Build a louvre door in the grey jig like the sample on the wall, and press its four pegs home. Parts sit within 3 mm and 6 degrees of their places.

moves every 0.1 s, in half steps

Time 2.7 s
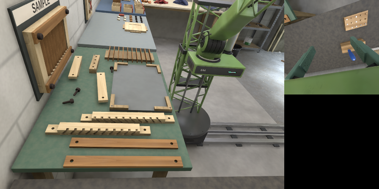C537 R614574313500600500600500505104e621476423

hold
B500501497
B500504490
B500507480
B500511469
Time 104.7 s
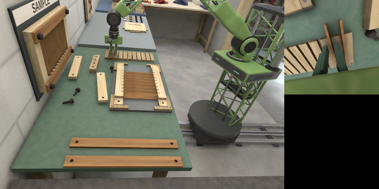C537 R464637536500600500400500493018e551498545

hold
hold
R500500500500500500482
hold
hold
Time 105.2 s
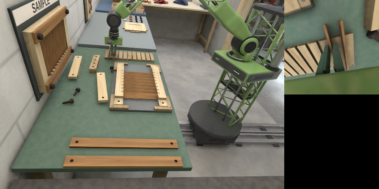C537 R464638536500600500400500493006e550499545

hold
hold
hold
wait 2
R500476500
R501452498500502500500
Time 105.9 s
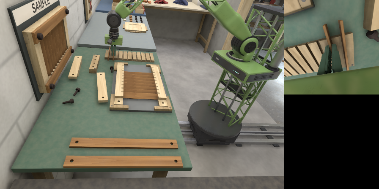C537 R464637536500600500400500493005e551498545

R511434489496512494500
R520438476492524488500
R534460462485538483500
R543484450480548479500
R544498444479550477500
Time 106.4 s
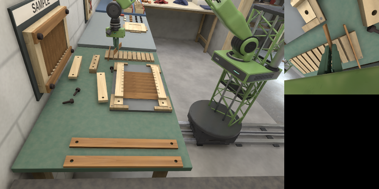C537 R470624528509599488403511519005e556491545

R544500442480550475500
R544498444480552475500
R542496443479552477500
R542496443479552477500
R542498443479552477500
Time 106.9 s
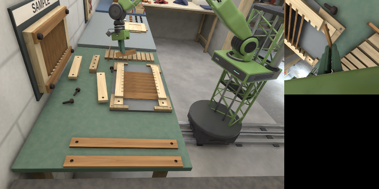C537 R482623512519591463427538557005e557490545

R539498444479552477500
R537496444479552477500
R536494446479552477500
R536496447479552477500
R533498449481550477500
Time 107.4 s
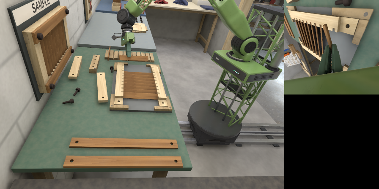C537 R492622498513578439470562573005e560486545

R530504452482544480500
R522520461488530487500
R510532474494516493500
R503526486497506497500
hold
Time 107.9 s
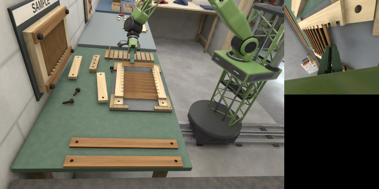C537 R496627488505571429495571571005e559488542

hold
hold
R503506499
R503514499
R501516498
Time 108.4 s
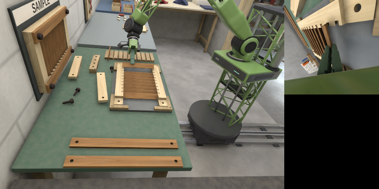C537 R497628488505571429495571570005e559488542

R500514500
R500508500
R497504501
R498504499502500501500
R501506498
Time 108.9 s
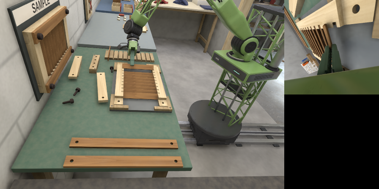C537 R497630488505570429495571570005e558490542

R500508494
R501512492
R501516486
R501520481
R501520481
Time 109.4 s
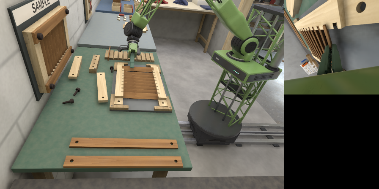C537 R497633485505571429495571571005e556492539

R501516486
R500510489
R500508494
hold
R501502498
